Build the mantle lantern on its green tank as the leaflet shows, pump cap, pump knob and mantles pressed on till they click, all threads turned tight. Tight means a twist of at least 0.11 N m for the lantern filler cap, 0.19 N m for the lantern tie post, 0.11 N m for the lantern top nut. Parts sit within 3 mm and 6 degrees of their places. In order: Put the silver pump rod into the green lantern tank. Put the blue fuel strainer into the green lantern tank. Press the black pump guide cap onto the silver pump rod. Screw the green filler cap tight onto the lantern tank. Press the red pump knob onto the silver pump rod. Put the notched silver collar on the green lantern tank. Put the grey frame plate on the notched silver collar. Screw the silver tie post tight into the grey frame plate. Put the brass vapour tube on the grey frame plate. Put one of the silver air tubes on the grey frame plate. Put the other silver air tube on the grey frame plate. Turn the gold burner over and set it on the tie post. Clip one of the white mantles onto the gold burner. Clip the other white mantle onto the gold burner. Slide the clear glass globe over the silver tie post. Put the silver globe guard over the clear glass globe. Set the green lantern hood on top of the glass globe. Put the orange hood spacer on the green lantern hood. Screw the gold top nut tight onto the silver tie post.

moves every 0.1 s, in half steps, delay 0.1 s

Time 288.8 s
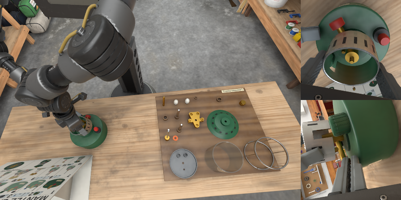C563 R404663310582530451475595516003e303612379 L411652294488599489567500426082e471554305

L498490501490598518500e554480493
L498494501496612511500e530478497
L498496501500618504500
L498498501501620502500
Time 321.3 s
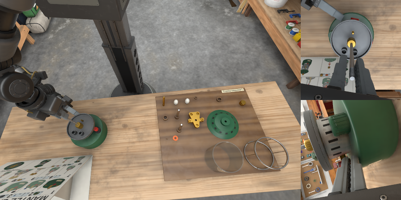C563 R404663310582530451475595516003e303612379 L412621295500600500599500486015e458513316

L499502498502388499500
L500502500502376499500
L499500498499374498500
L499500498499374498500
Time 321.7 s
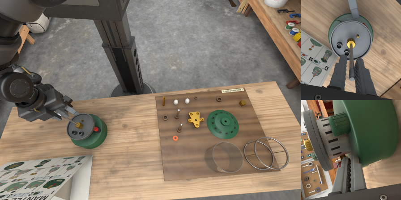C563 R404663310582530451475595516003e303612379 L411621295500600501582500557015e461517313

L499502498500372500500
L499502498500374500500
L499502498500374500500
L499500498500372500500
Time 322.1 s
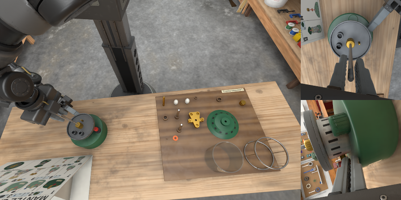C563 R404663310582530451475595516003e303612379 L411621295500600500508500600015e465523310

L499500498500374500500
L499502498499374498500
L499502498499372498500e506518495
L499500498500374500500e502504499
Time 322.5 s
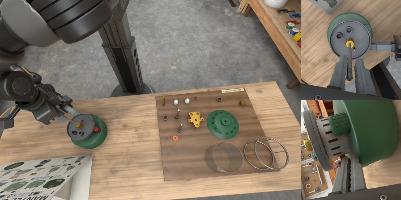C563 R404663310582530451475595516003e303612379 L411621295500600500427500569015e467530308

L500500500500374500500e498498501
L502500499500372500500e500500500
L501500497500374500500e500500500
L501502497500374500500e502502499
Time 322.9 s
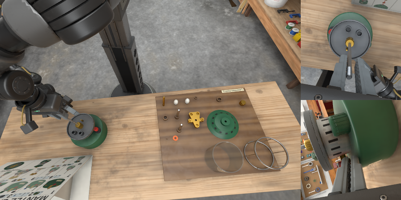C563 R404663310582530451475595516003e303612379 L411621295500600499401499487015e468530308

L499502498502374499500e496496502
L500500500502374499500e500500500
L500500500500372500500e498496501
L502500499500372500500e498498501
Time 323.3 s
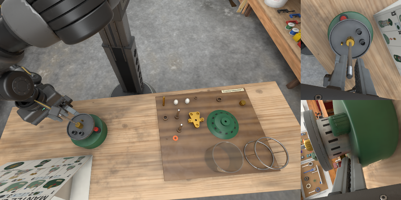C563 R404663310582530451475595516003e303612379 L411621295500600500447500415015e467530308

L500500500500374500500e498498501
L500502500500372500500e500502500
L500502500500372500500e500500500
L500502500502374499500e496504500
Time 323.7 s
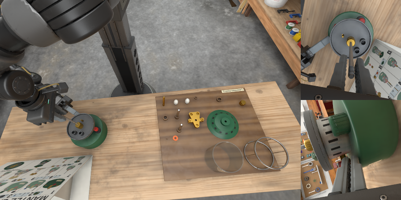C563 R404663310582530451475595516003e303612379 L412621295500600499533499405015e467530308

L500500500502400499500e496496502
L499500498500446500500
hold
L501500497500498500500
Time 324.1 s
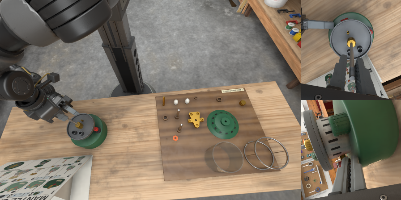C563 R404663310582530451475595516003e303612379 L412621295500600500578500438015e467530308

hold
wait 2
L500500500500500500485
hold
L499500498
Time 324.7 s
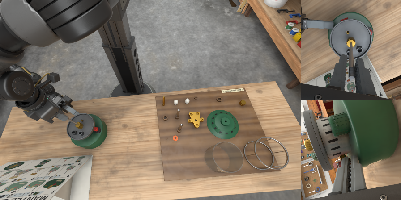C563 R404663310582530451475595516003e303612379 L412621295500600500578500438011e467530308

hold
L497500499500526500500
L497500499500574500500
L497500499500610500500e491472509
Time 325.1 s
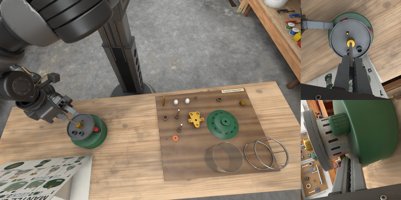C563 R404663310582530451475595516003e302612379 L412621295500600500575500434007e467529308

L497500499500624500500
L497500497500626500500
L498500496500628500500e488468512
L497500497500626500500
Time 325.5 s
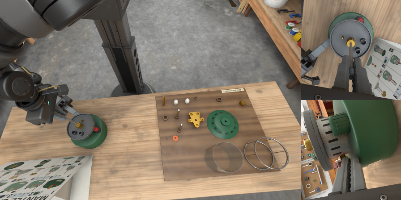C563 R404663310582530451475595516003e303612379 L412621295500600500503500400007e465524310

L497500497500628500500
L497500497501626502500
L497500497501626502500
L497500497501626502500e497494503
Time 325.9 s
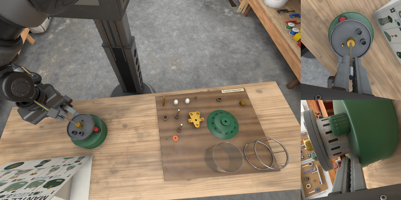C563 R404663310582530451475595516003e303612379 L412621295500600500424500435007e462519312

L497500497501626502500e502504499
L497500497501626502500e504504498
L495500498501626502500e503506497
L495500498501626502500
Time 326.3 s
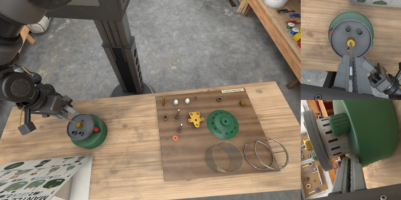C563 R404663310582530450475595516003e302612379 L412621295500600500402500518007e462518313

L495500498501626502500e500498500
L496500500501626502500e504502498
L496500500501626502500
L496500502503628501500e502502499
